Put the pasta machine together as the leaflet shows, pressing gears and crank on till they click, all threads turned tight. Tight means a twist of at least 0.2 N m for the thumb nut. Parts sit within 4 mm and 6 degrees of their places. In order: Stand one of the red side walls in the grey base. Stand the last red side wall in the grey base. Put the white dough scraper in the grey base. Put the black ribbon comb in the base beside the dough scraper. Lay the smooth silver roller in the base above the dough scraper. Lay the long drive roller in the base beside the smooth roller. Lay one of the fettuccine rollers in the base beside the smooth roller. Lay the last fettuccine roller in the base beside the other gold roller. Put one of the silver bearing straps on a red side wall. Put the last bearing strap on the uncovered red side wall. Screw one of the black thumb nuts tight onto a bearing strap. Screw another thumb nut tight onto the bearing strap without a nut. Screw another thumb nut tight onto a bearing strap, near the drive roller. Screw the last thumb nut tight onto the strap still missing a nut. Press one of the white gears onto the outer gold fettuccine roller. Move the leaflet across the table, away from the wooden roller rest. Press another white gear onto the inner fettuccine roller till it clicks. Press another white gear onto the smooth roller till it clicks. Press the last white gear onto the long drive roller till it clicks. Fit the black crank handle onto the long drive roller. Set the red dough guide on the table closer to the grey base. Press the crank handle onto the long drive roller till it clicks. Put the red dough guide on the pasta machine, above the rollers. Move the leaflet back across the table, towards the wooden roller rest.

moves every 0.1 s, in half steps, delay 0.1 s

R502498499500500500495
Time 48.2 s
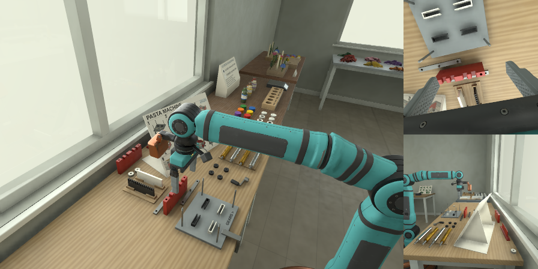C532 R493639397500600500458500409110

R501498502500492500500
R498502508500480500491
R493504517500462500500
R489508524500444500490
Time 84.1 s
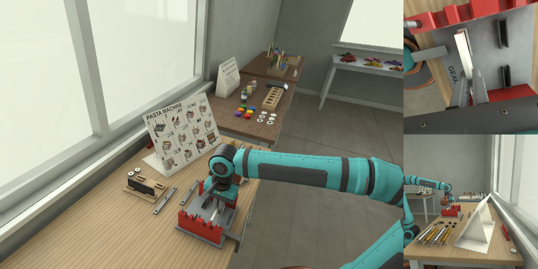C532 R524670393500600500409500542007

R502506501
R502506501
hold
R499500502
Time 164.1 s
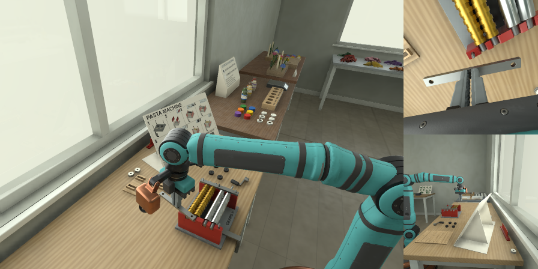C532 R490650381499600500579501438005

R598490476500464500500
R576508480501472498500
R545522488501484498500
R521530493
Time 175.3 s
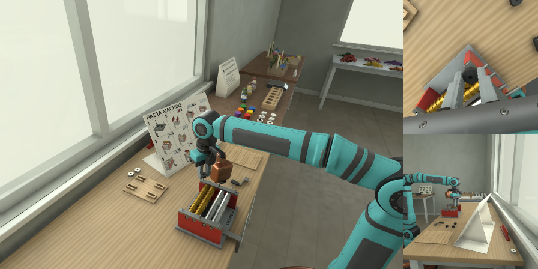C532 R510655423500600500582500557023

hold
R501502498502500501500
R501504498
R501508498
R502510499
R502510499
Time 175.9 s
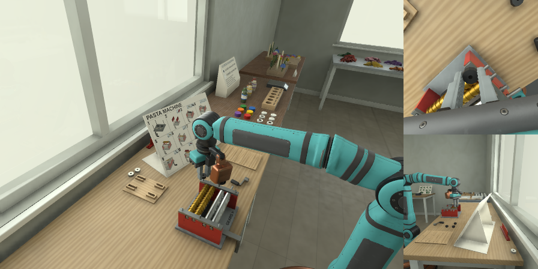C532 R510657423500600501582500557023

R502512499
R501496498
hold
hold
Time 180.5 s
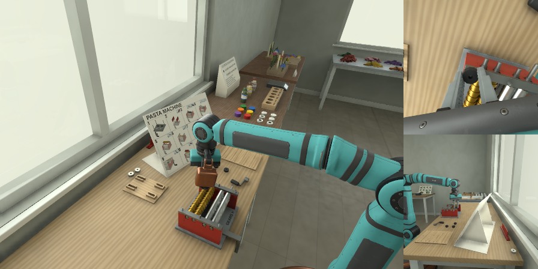C532 R510659423500600500600500499023

R502498501499632502500
R502498499499632502500
R502498499499632502500
R502498499499632502500
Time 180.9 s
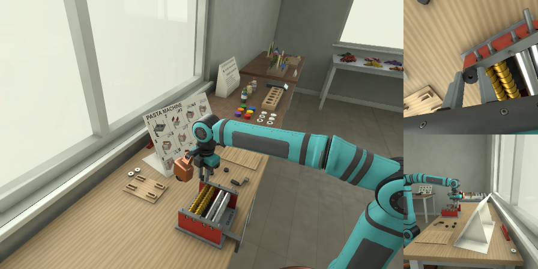C532 R510659423500600500568500426023

R504498499499632502500
R504498499499632502500
R504498499500632500500
R504498499500630500500
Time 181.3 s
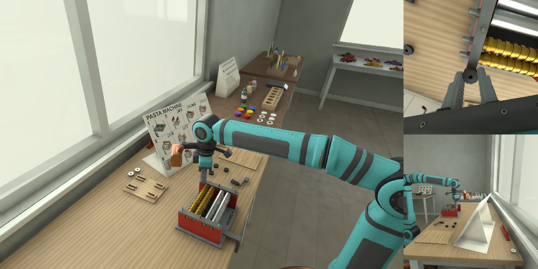C532 R510659423499600500493500400023

R505498497500630500500
R503498497500632500500
R503498497500632500500
R503498497499632502500
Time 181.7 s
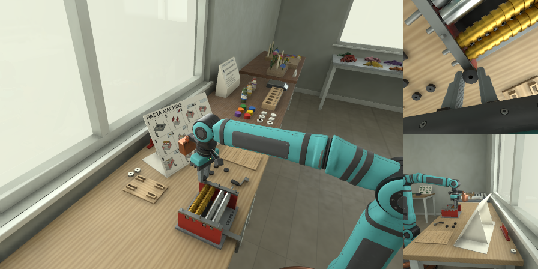C532 R510659423499600500423500436023

R503498497499632502500
R503498497499632502500
R503498497499632502500
R503498497499630502500
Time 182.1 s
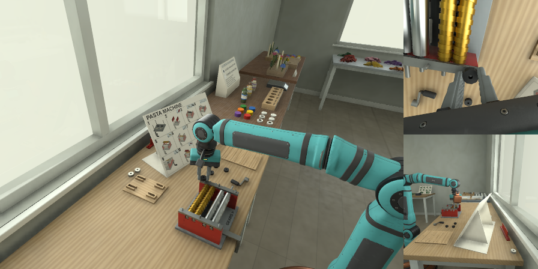C532 R510659423499600501401499512023

R501498496499632502500
R501498496498632501500
R501498496499632502500
R501498498499630502500
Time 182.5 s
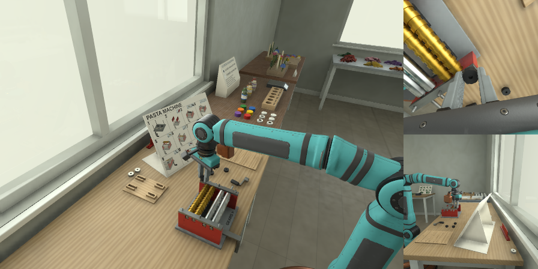C532 R510659423500600501440499580023

R501498498499632502500
R501498498499624502500
R501498498499588502500
hold
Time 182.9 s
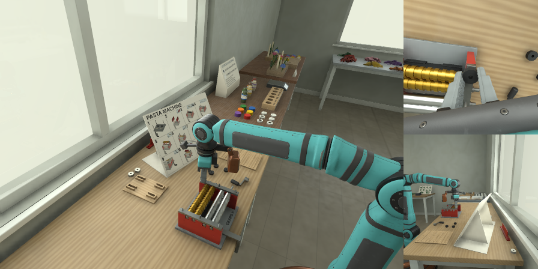C532 R510659423500600501516499599023

hold
hold
hold
R501498498499484502511
R501498498499462502500
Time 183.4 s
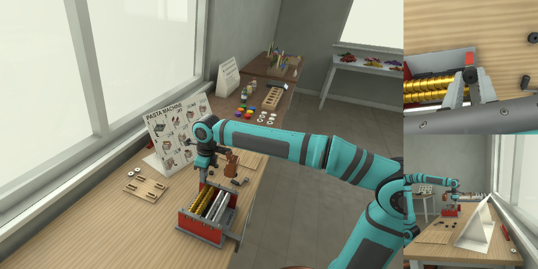C532 R510659423500600501534499594023

R501498498499428502500
R502498499500398500500
R502498499502380501500
R501498498502374501500
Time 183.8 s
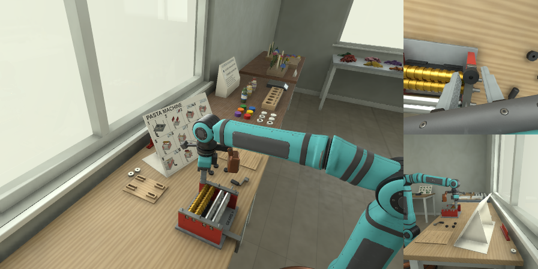C532 R510659423500600500498500600034

R501498498502372501500
R501498498501372498500
R502498499501372498500
R502496499500374500500
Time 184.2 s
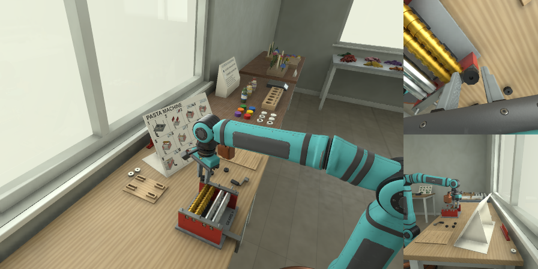C532 R510659423499600500428499569034

R502496499502374501500
R502496499502374501500
R501498498502372501500
R502498501500372500500
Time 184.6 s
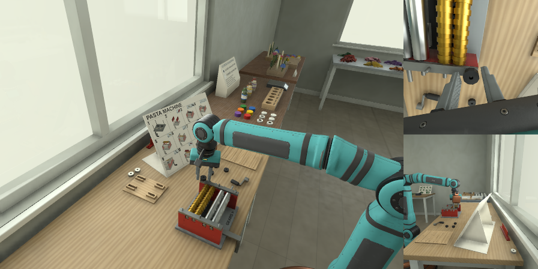C532 R510659423500600501400500499034

R502498501500372500500
R502498501500374500500
R501498498500374500500
R501498498500374500500
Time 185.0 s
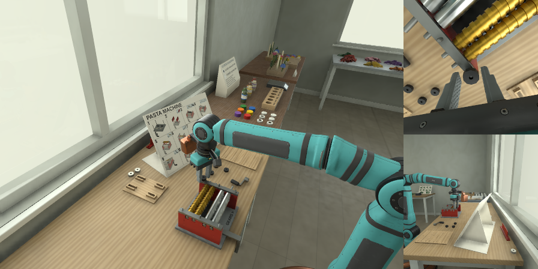C532 R510659423500600500430500428034

R502498499500372500500
R502498499502372501500
R502498499502372501500
R501498498500374500500
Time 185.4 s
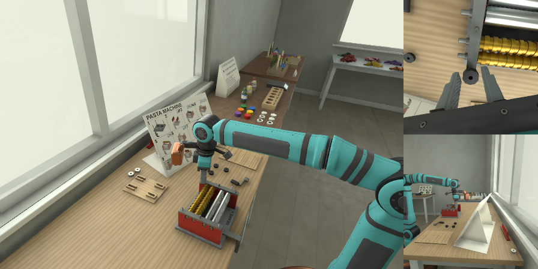C532 R510659423499600500501500400034

R501498498501374498500
R502498501501374498500
R502498499501372498500
R502496499500372500500
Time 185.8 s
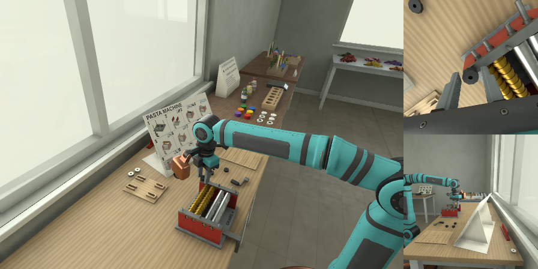C532 R510659423499600501571501430034

R501498498500372500500
R502498501500374500500
R502498499501374498500
R502498499501380498500
